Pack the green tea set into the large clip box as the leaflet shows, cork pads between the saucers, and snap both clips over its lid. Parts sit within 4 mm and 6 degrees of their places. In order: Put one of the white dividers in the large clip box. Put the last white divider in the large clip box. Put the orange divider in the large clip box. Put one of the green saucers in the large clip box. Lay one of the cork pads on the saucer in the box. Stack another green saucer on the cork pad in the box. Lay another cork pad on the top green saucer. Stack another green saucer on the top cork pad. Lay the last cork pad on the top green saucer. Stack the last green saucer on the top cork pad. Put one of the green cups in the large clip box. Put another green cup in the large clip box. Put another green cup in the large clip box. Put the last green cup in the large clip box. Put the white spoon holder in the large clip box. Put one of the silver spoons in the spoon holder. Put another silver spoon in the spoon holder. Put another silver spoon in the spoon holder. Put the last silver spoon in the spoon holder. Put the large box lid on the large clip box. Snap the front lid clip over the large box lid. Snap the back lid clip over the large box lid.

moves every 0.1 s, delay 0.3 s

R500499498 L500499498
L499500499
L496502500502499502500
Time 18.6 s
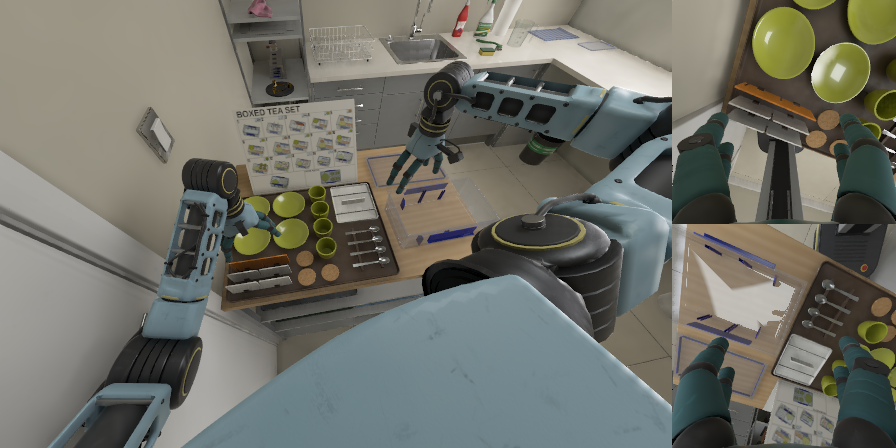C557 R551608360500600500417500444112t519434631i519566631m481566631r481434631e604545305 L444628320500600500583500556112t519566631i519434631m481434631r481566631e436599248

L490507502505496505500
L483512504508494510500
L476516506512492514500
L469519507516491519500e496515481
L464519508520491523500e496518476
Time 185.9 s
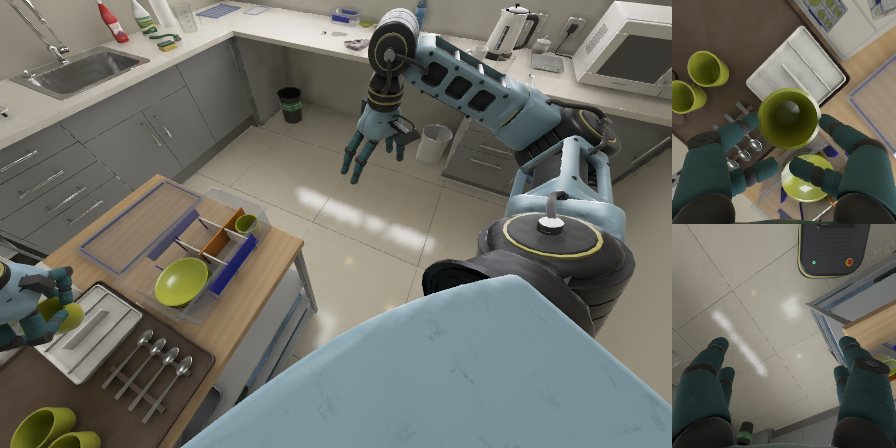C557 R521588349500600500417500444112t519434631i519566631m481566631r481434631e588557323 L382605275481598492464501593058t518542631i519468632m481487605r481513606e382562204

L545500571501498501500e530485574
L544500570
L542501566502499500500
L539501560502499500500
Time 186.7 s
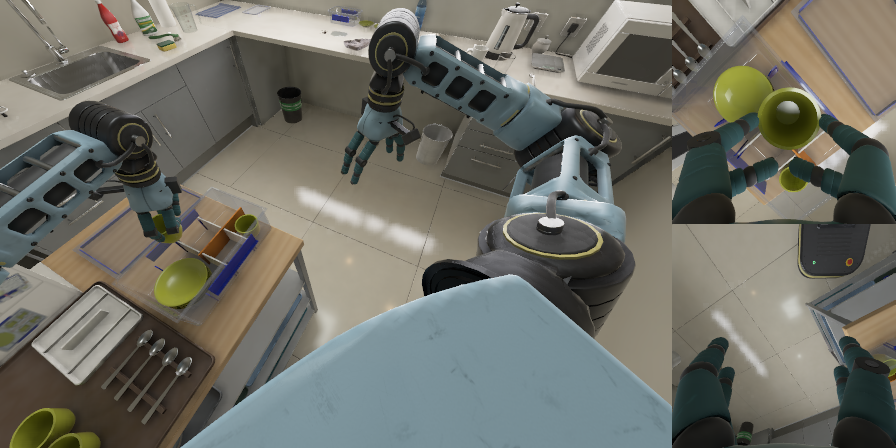C557 R521588349500600500417500444112t519434631i519566631m481566631r481434631e588557323 L410605321481598490460501592058t518542631i519468632m481487605r481513606e403556251

hold
hold
hold
hold
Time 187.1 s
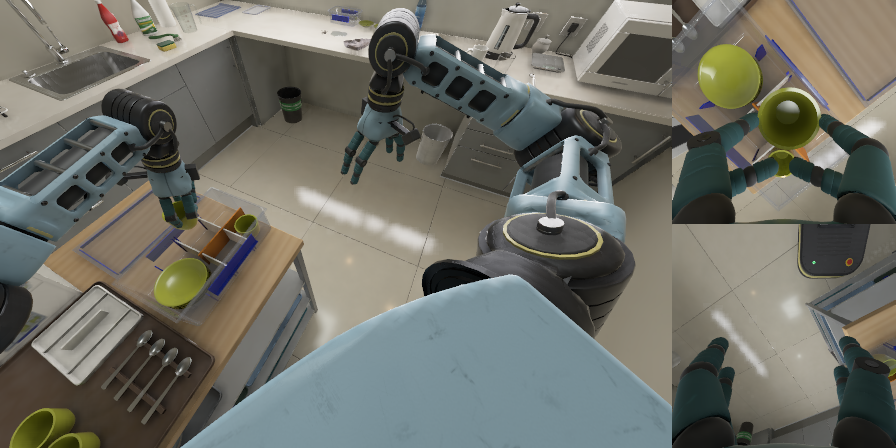C557 R520588349500600500417500444112t519434631i519566631m481566631r481434631e588557323 L413605326481598491460500592058t518542631i519468632m481487605r481513606e408555256

hold
hold
L499499498
hold
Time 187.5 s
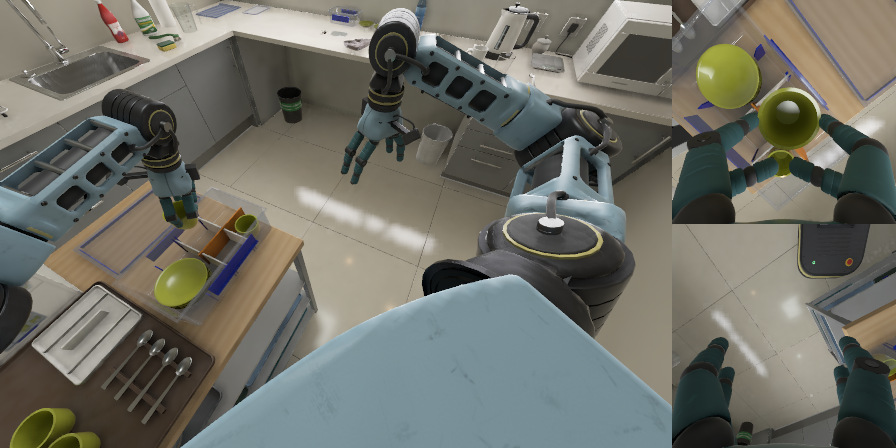C557 R520588349500600500417500444112t519434631i519566631m481566631r481434631e588557323 L413606327481598492460500592058t518542631i519468632m481487605r481513606e408555256

hold
hold
L500507498
L500515497
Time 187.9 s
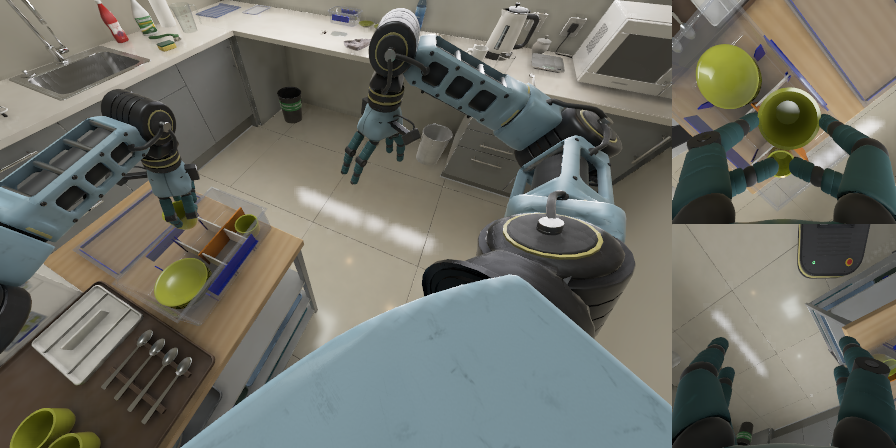C557 R520588349500600500417500444112t519434631i519566631m481566631r481434631e588557323 L413606327481598492460500592058t518542631i519468632m481487605r481513606e408555256

L500526497
L499533497
L499537498
L500539498
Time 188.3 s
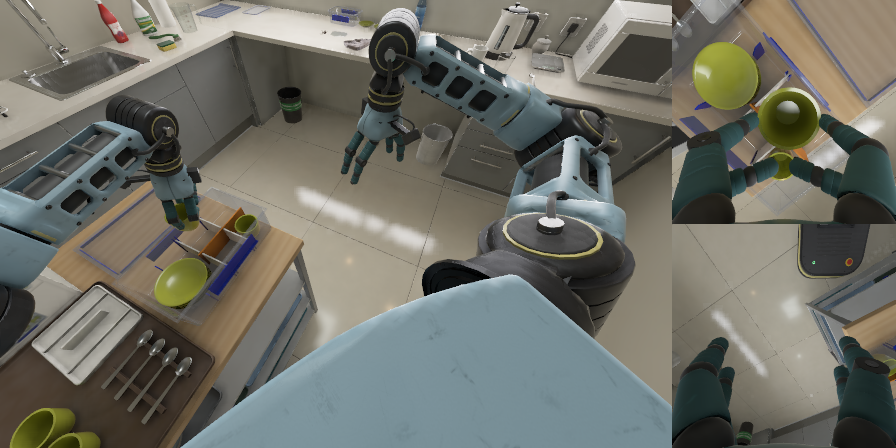C557 R520588349500600500417500444112t519434631i519566631m481566631r481434631e588557323 L413610326481598492460500592058t518542631i519468632m481487605r481513606e408558255

L500537498
L500533498
L500526498
L500518498
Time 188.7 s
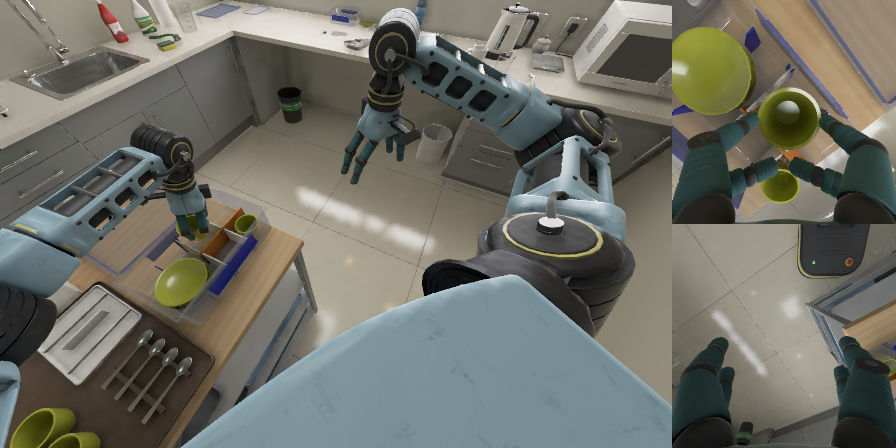C557 R520588349500600500417500444112t519434631i519566631m481566631r481434631e588557323 L413623326481598491460500592058t518542631i519468632m481487605r481513606e409563255

L500513498
L500510498
hold
L500503499
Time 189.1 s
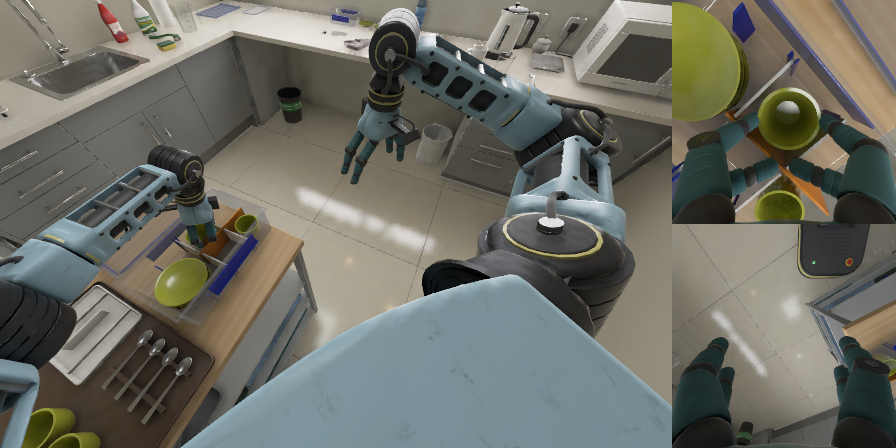C557 R520588349500600500417500444112t519434631i519566631m481566631r481434631e588557323 L413631326481598491460500592058t518542631i519468632m481487605r481513606e410567255

Lt501499500i500501499
Lt502498500i500502499
Lt503497500i500503499
Lt502496500i500506499
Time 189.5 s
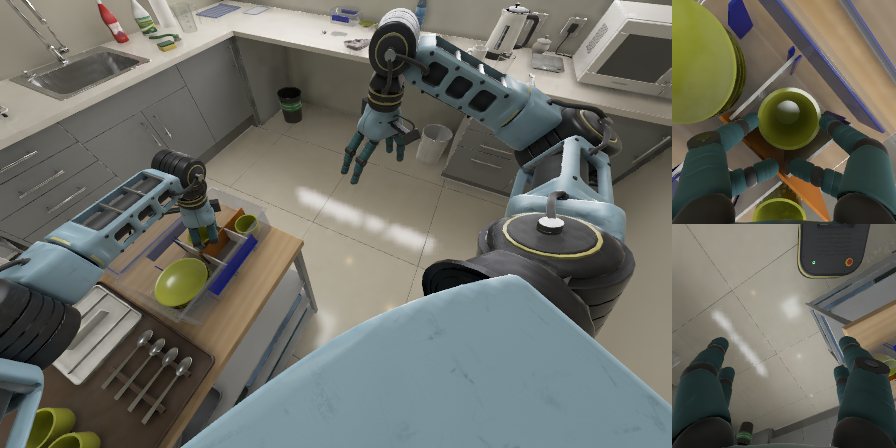C557 R520588349500600500417500444112t519434631i519566631m481566631r481434631e588557323 L413632326481598492460500592059t518542631i519467631m481488605r481513606e410567256

Lt501503500i500498499
Lt499506500i500495499
Lt497508500i500493500
Lt498503500i500496500
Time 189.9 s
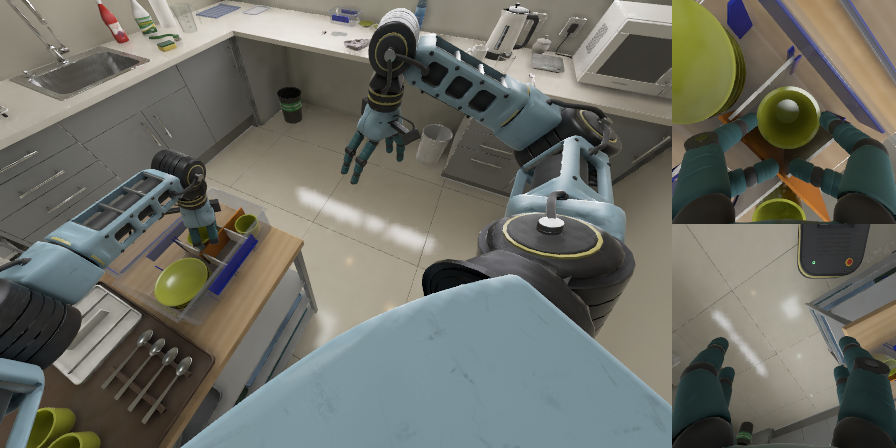C557 R520588349500600500417500444112t519434631i519566631m481566631r481434631e588557323 L413632326481598492460500592061t520543631i519466631m481488605r481512605e411567256

Lt499499500i500500501
Lt500495500i500503501
Lt500494499i500504501
Lt500498500i500502500r500501501
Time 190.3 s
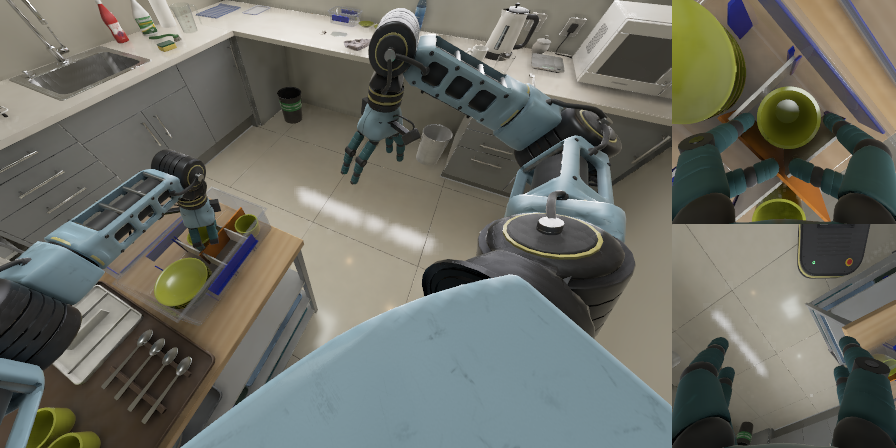C557 R520588349500600500417500444112t519434631i519566631m481566631r481434631e588557323 L413632326481598492460500592070t518548631i519462631m481488605r481512605e411567256

Lt500501500
Li500499500
hold
Lm500499501
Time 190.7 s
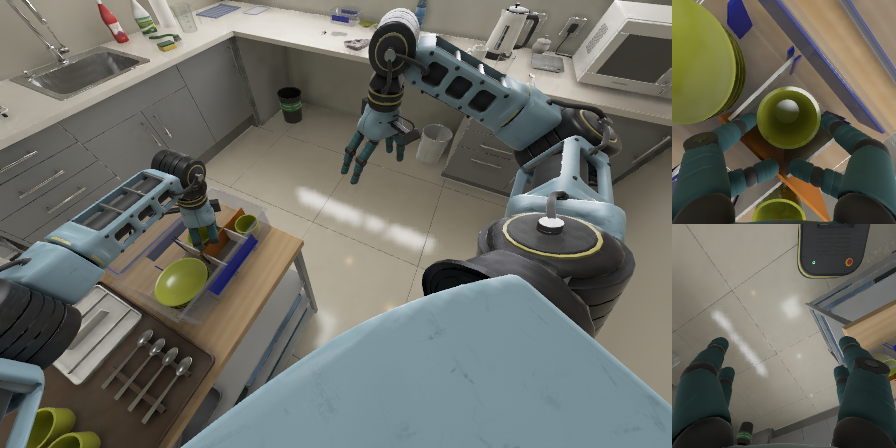C557 R520588349500600500417500444112t519434631i519566631m481566631r481434631e588557323 L413632326481598492460500592064t518544631i519465631m481488605r481512605e411567256

hold
hold
L500492498
L500481498
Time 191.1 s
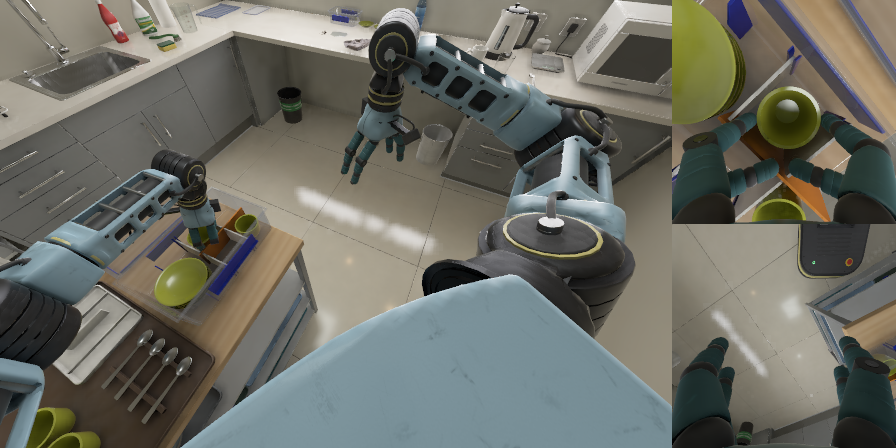C557 R520588349500600500417500444112t519434631i519566631m481566631r481434631e588557323 L413632326481598492460500592065t518545631i519464631m481488605r481512605e410567256

L500465498
L500453498
L498446493500502500500
L496445486499505499500i500499500
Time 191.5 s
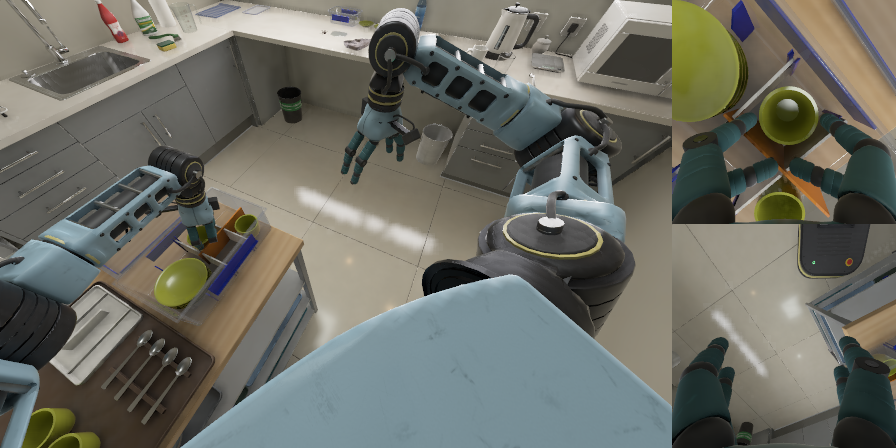C557 R520588349500600500417500444112t519434631i519566631m481566631r481434631e588557323 L413627326481598492460500592065t518545631i519464631m481487605r481513606e409565255

L487457468499513498500
L480473449499521497500
L473489433499527497500
L471499426499530497500
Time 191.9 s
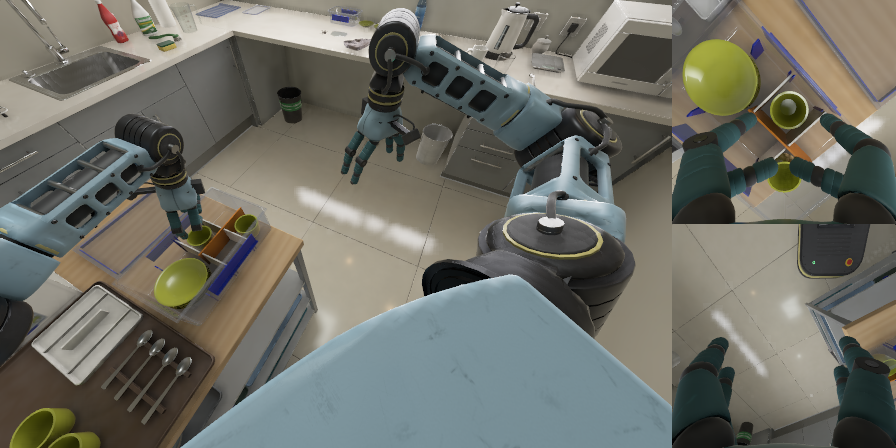C557 R520588349500600500417500444112t519434631i519566631m481566631r481434631e588557322 L411610322481598493466500594066t518545631i519463631m481487605r481513606e403558251

L470505423499531497500
L471507423499532497500
L471507423499532498500
L471507423499532498500
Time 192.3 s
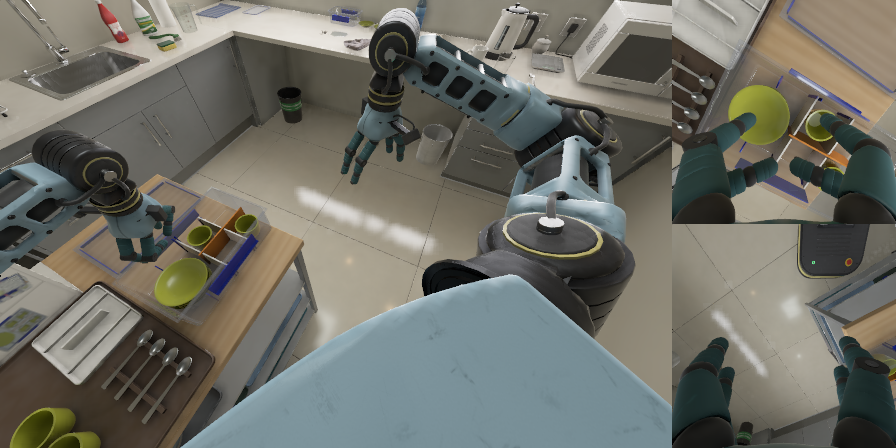C557 R521588349500600500417500444112t519434631i519566631m481566631r481434631e588557323 L403608300483598500498499600066t518545631i519463631m481487605r481513606e387558228

L471508423499532499500
L471509423499532500500
L471511423500532500500
L471514423500532501500
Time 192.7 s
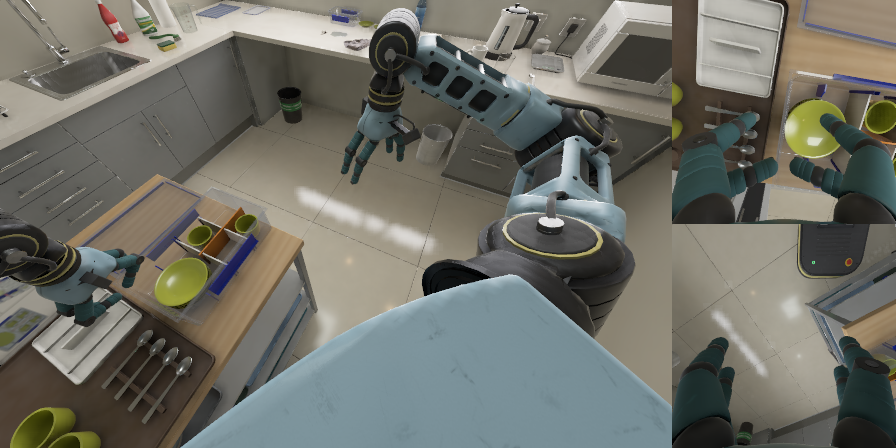C557 R521588349500600500417500444112t519434631i519566631m481566631r481434631e588557323 L393610275486599507535499594066t518545631i519463631m481487605r481513606e381557197

L471515423501532501500
L472516425501531502500
L474516429501529502500e548479440
L476514436501527503500
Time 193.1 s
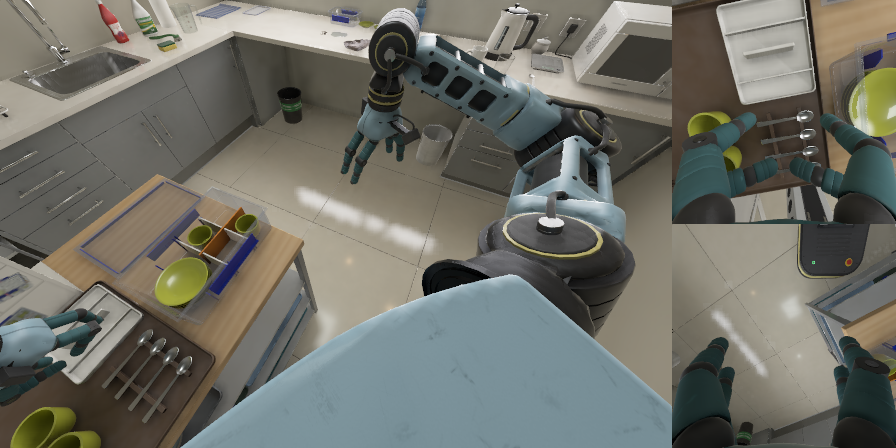C557 R520588350500600500417500444112t519434631i519566631m481566631r481434631e588558323 L384615250488598513567498574066t518545631i519463631m481487605r481513606e391551166

L481511450501521503500
L486508463501515502500
L492505479500509501500
L497502490
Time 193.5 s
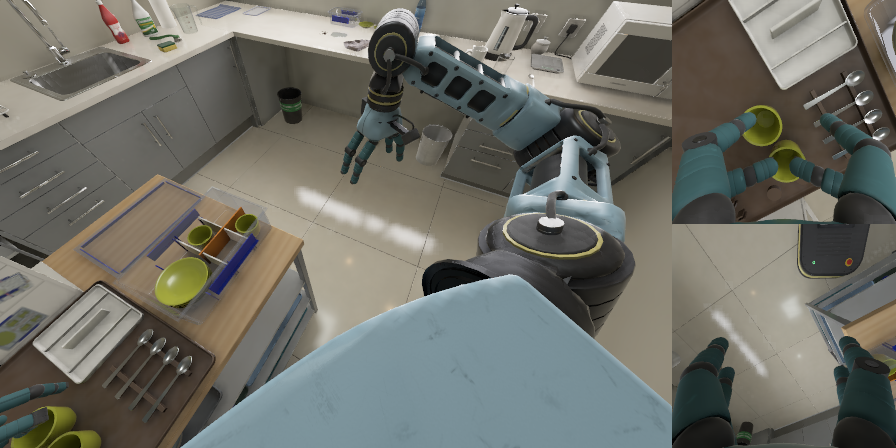C556 R520588350500600500417500444112t519434631i519566631m481566631r481434631e588558324 L375620228491598518587499549066t518545631i519463631m481487605r481513606e406545149

hold
hold
hold
hold
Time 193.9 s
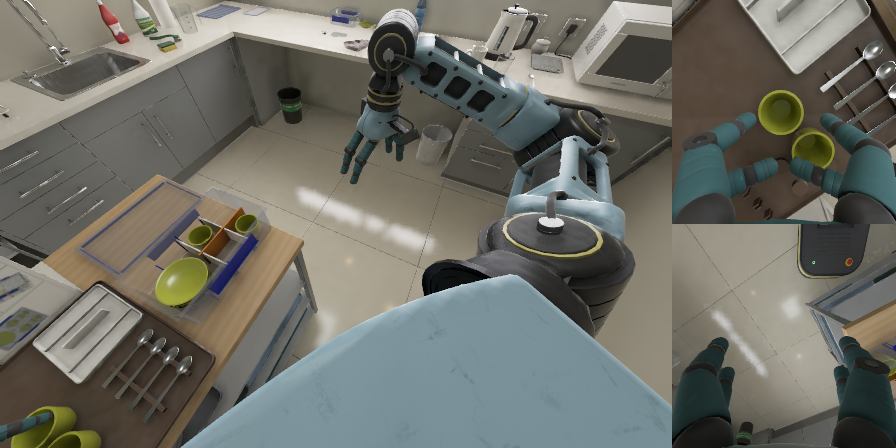C556 R520588350500600500417500444112t519434631i519566631m481566631r481434631e588558324 L374621223491598519591500542066t518545631i519463631m481487605r481513606e410543147

hold
hold
L501500500
hold
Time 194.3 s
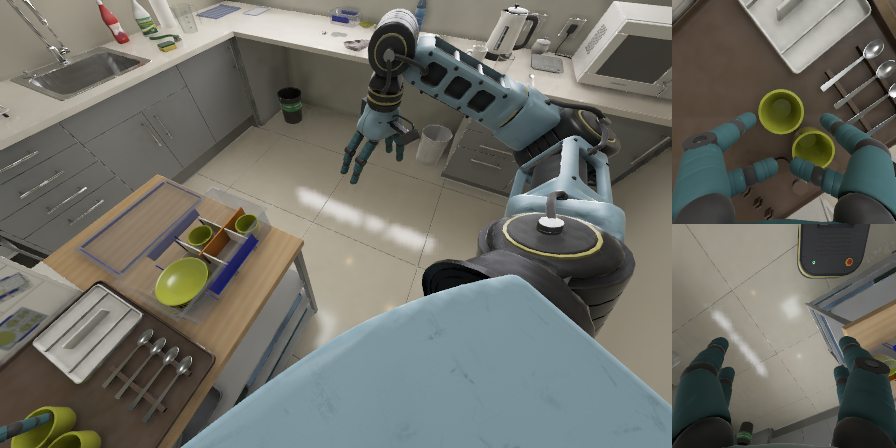C556 R520588350500600500417500444112t519434631i519566631m481566631r481434631e588558324 L374621223491598519591500542066t518545631i519463631m481487605r481513606e410543147

hold
L501499500t500493500i500488500
hold
Lt500495500
